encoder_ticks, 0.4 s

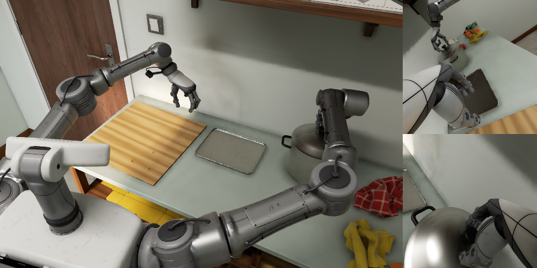R joints 78 78 -68 66 101 -60 -9, 745 -581 1029, 1 -1 -100, 98 22 0, 56, tips 13 15 134, 25 87 135, 7 88 135, -11 44 71. L joints 99 26 -69 49 124 -79 -53, 740 -37 1049, 0 0 -100, 13 99 0, 45, tips 14 -20 134, 26 -82 135, 7 -82 135, -11 -43 71. Torso joints 628. Base. Camera -237 -385 1768, 74 21 -64, 27 -96 -1
2938,2936,1276,2794,3202,1366,1951,56,13,15,134,25,87,135,7,88,135,-11,44,71,3177,2343,1268,2608,3463,1155,1448,45,14,-20,134,26,-82,135,7,-82,135,-11,-43,71,628,0,0,2048

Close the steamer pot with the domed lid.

2955,2937,1281,2788,3199,1343,1951,58,12,13,134,25,88,135,7,88,135,-11,44,71,3177,2345,1268,2610,3464,1155,1449,45,14,-20,134,26,-82,135,7,-82,135,-11,-43,71,628,0,0,2048
